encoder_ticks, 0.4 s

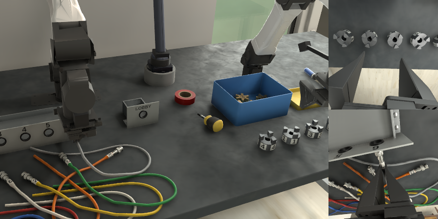R joints 2 9 112 56 90 -6, 328 -294 41, 3 0 -100, -14 99 0, 8. L joints 1 29 71 84 90 0, 397 294 113, -7 -1 -100, 2 100 -1, 75. Camera 1107 -322 591, -82 25 -52, 27 96 5
2074,2156,3328,2685,3072,1983,8,2056,2373,2860,3003,3066,2045,75

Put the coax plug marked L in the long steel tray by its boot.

2074,2125,3364,2682,3072,1983,0,2056,2373,2860,3003,3066,2045,75
